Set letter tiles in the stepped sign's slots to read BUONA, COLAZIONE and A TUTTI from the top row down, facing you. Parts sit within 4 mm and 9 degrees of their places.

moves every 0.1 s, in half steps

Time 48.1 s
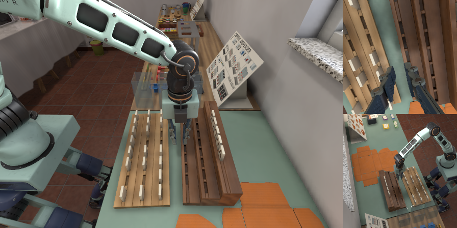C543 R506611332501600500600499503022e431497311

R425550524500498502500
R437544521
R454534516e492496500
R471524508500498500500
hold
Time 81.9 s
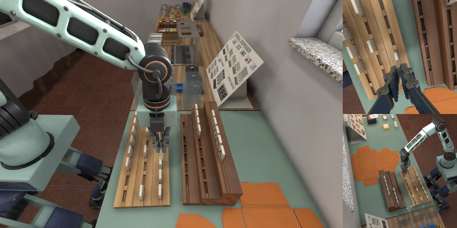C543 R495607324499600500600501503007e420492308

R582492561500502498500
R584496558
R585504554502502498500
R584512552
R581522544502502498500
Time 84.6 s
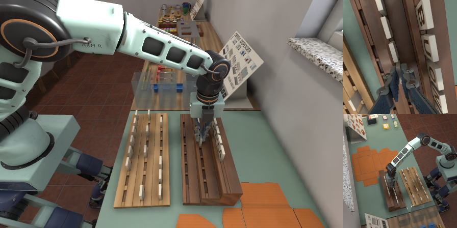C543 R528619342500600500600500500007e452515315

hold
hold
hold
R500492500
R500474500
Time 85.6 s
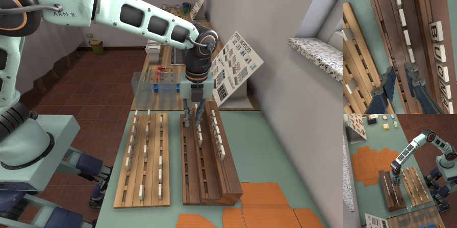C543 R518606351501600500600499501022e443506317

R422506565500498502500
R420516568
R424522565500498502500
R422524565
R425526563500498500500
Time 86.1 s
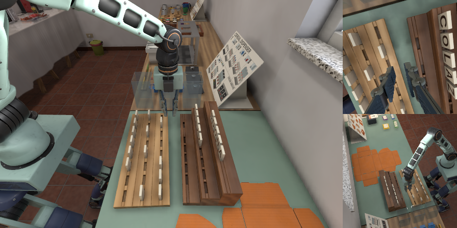C543 R497611369500600500600500502022e434499324

R423528563502496502500
R423528563
R427530560500498502500
R433528559500498500500
R443528551
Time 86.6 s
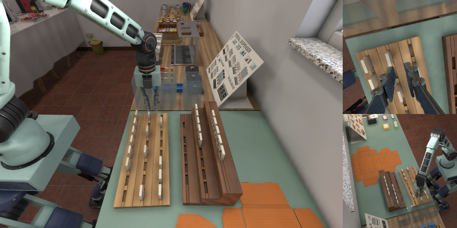C543 R477618385500600500600500505022e430497331

R458524533
R475518519
R489508508
hold
R500500500
hold
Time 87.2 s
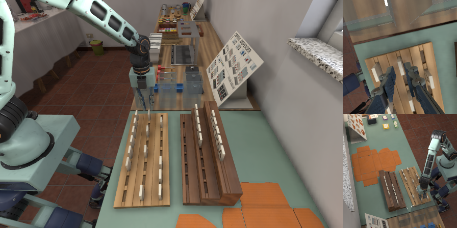C543 R472622389500600500600500505022e430497334

R502510500
R502530498
R502544498
R502542500500498500500
R502528500
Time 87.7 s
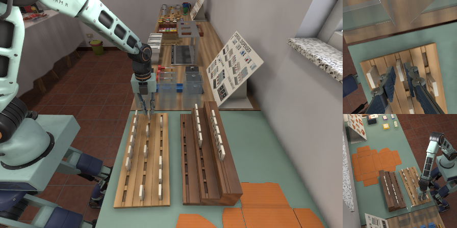C543 R473629388500600500600500505022e434500336

R500512500
hold
hold
hold
R500500500500500500478
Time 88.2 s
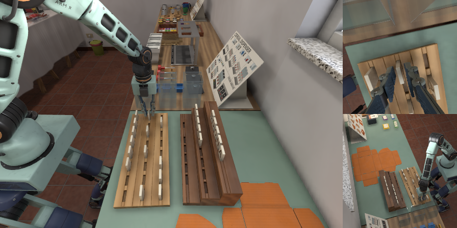C543 R473631388500600500600500505022e435501337

hold
hold
hold
hold
hold
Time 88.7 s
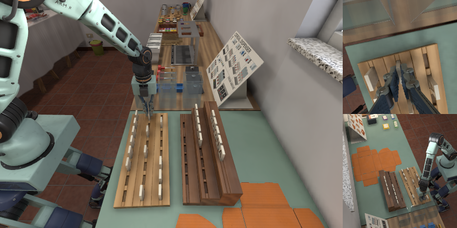C543 R473631388500600500600500505007e435501337

R500492500
R500474500
R508456490
R522444469500502500500
R538446449
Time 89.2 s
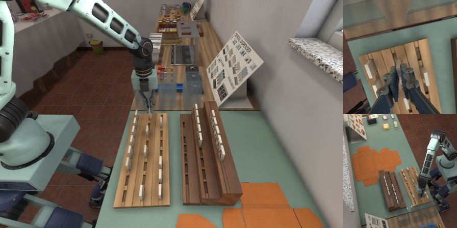C543 R476621384500600500600500505007e431497333

R550450434
R554458427498502502500
R558460425
R560464424
R562466424500502498500e505502464
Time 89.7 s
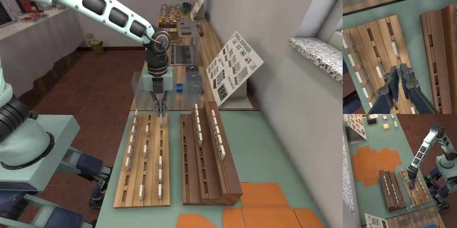C543 R492610364499600500600501504007e428495323

R564470423
R564472423498502500500
R566478425498502500500
R569484428
R573490428500502498500
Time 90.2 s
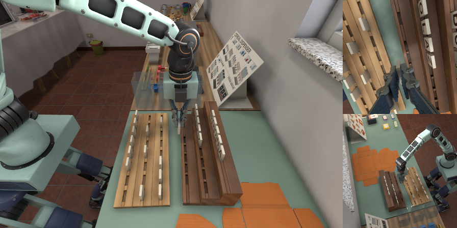C543 R510603344499600500600501502007e434499315

R578502431
R574520442500502498500
R566542456
R552550473500502498500
R534548489
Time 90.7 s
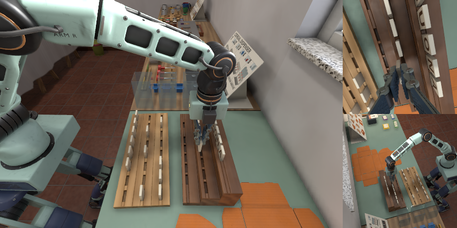C543 R527612332499600500600501500007e447510310

R518534498
hold
R500502502
hold
hold
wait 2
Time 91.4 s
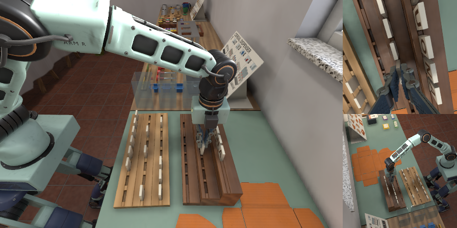C543 R528615332500600500600500500007e449513310

R500504500
R498508500
R498510500
R500510500
R500512500
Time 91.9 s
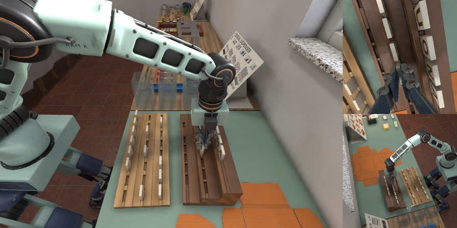C543 R528617332500600500600500500007e450513310

R500512500
R500512500
R500510500
R500508500
hold
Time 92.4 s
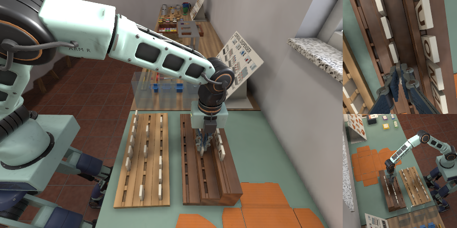C543 R528620332500600500600500500006e451514310

hold
R500502500500500500515
hold
hold
hold
R500494500
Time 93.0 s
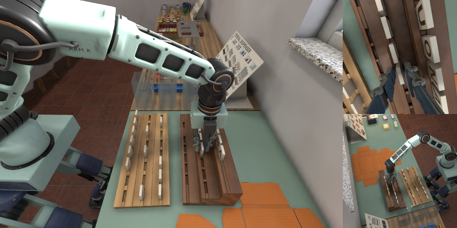C543 R528620332500600500600500500022e451514310

R500478500
R496458499
R483440489
R465434477
R440456459500498500500
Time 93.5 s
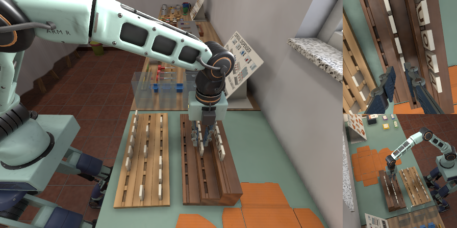C543 R524608329501600500600499500022e444507309

R422484449
R416506442500498502500
R416518442500498502500
R417528444498498502500
R417530446498498502500
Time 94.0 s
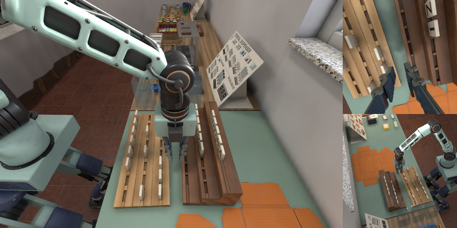C543 R505608316501600500600499502022e426496304

R417534446500496502500
R421534445
R424534448
R433532455498498502500
R450528467
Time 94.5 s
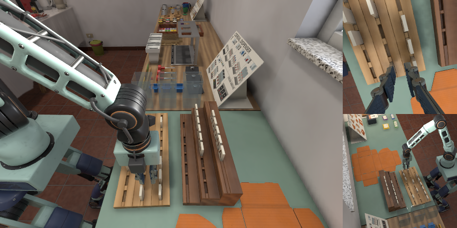C543 R483618302500600501600500504022e415491302

R469522478
R485512489
R495504497
hold
hold
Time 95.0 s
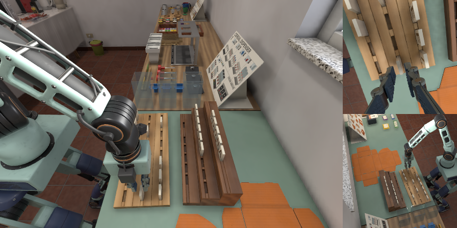C543 R477621298500600500600500505022e414491302

R500522502
R498544502
R498546502
R500534500500500498500
R500520500
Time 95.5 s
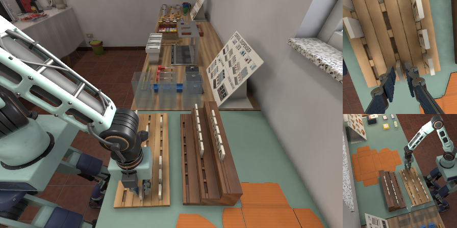C543 R477630298500600500600500505022e419494299

hold
hold
hold
R500500500500500500478
hold
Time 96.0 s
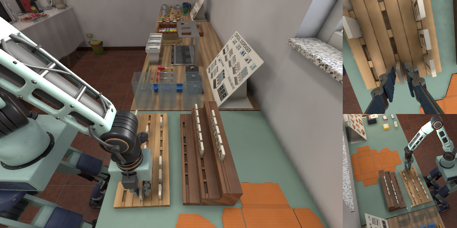C543 R477631298500600500600500505020e420494299

hold
hold
hold
hold
R500490500
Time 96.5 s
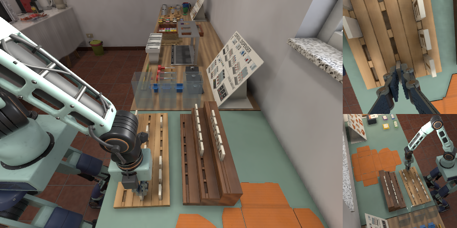C543 R477631298500600500600500505007e420494299

R500472500
R507452505
R523440514
R542436526
R561444538500502502500
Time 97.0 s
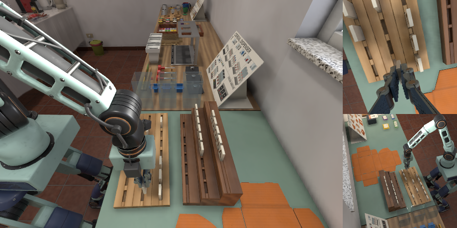C543 R482618301500600500600500505007e415491303

R574456544
R581464544500502500500
R585470546502504498500e548524494
R585476544
R588484541
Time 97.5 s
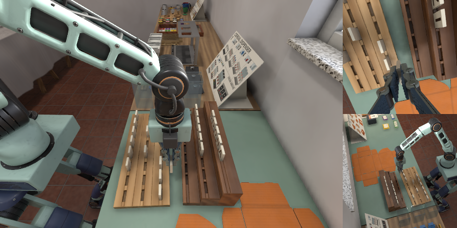C543 R501609312500600500600500502006e427497303

R590494540500502500500
R589508535500504498500
R581524526
R562532516
R540532506
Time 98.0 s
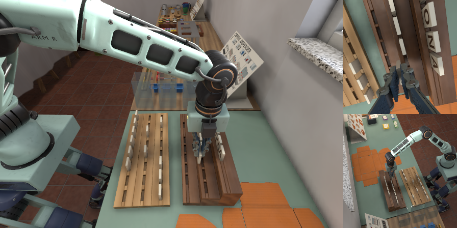C543 R525612321499600500600501500006e445510305

R521524502
hold
R502502500
hold
hold
R500502500
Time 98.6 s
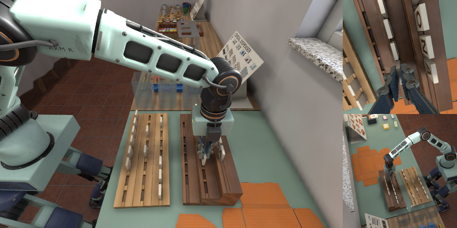C543 R528615321500600500600500500006e448512305

R500506498
R500510498
R500512500
R500512500
R500512500
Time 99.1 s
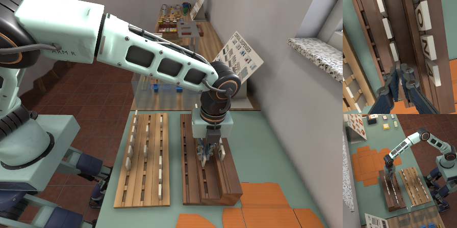C543 R528617321500600500600500501006e449513305

R500510500
R500510500
R500510500
hold
hold
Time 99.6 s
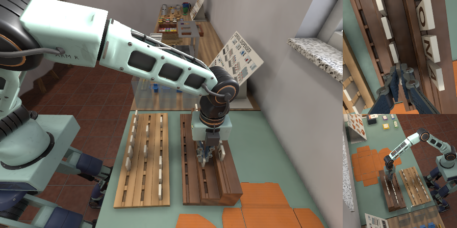C543 R528620321500600500600500500006e449514305

R500500500500502500515
hold
hold
hold
hold
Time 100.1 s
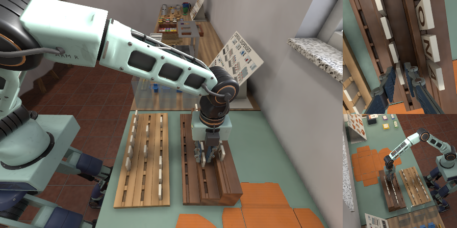C543 R528620321500600500600500500022e449514305

R500486500
R500468500
R492444502
R485426505
R460430512500498500500
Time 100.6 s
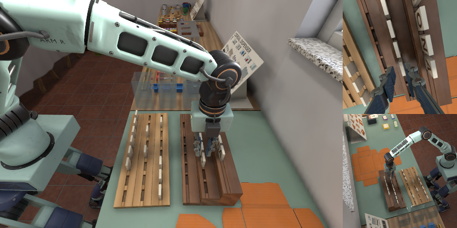C543 R527609321501600500600499500022e445509306

R431456521
R412488527500498502500
R406512528500498502500
R408530529500496502500
R410536527
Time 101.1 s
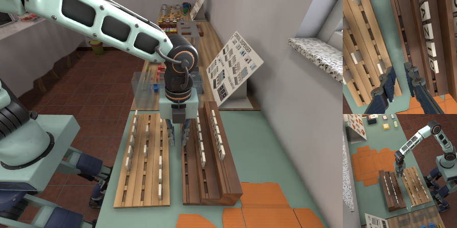C543 R504606328501600500600499502022e428496309

R410542527500498502500
R412544527500498502500
R415542526
R421540525500498502500
R439534519
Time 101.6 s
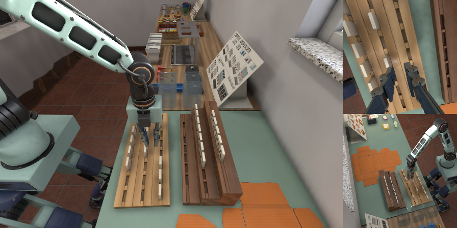C543 R481618335500600500600500504022e417490313

R460528512500498502500
R479518506
R492508502
hold
R500500500
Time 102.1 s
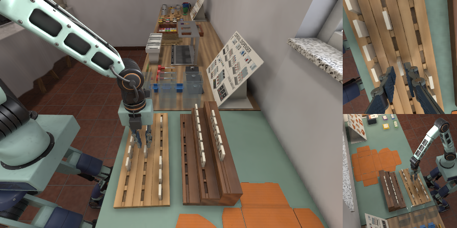C543 R475622337500600500600500505022e417490314

hold
R500516500
R500536500
R502544498
R502536500
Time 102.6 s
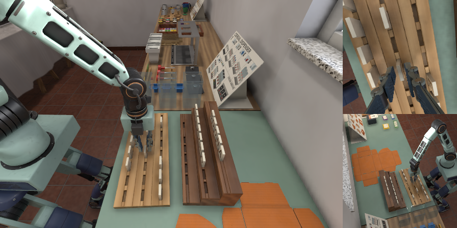C543 R475628337499600500600501505022e422492314

R500524500
hold
hold
R500498500500500498478
hold
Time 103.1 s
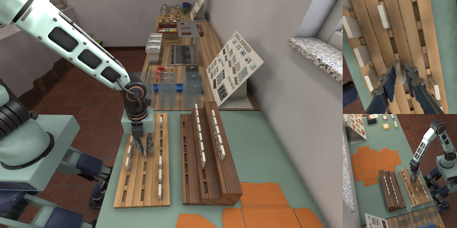C543 R475631337500600500600500505017e424493313

hold
hold
hold
hold
hold
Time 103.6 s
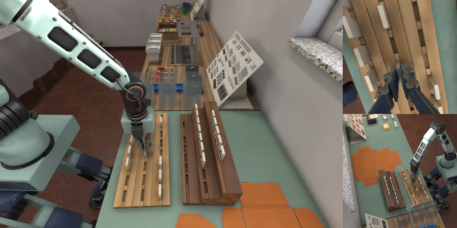C543 R475631337500600500600500505007e424493314

R500486500
R500468500
R512448491
R530436479500502502500
R550438467
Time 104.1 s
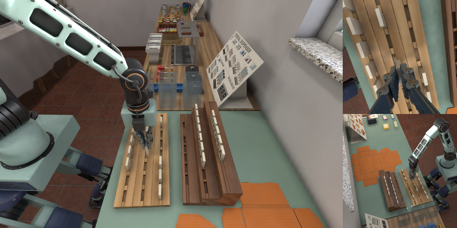C543 R480619334500600500600500504007e417490313

R566446456500502500500
R577458449
R583466448500502500500
R587472449e546528468
R586478451498504498500e550532467
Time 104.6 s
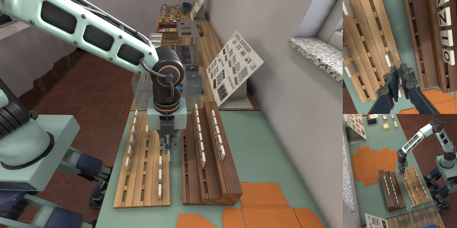C543 R501608320499600500600501502007e425495307

R588486453e555538472
R591496457500502498500e561544479
R588510463
R582524473500502498500
R562532483
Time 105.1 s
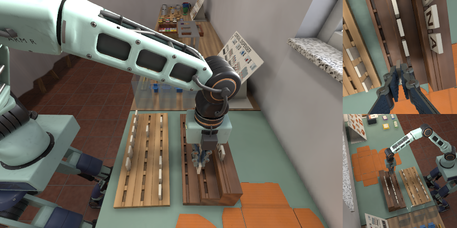C543 R524611311499600500600501500006e442508301

R540534494
R518522498
R506510501
hold
hold
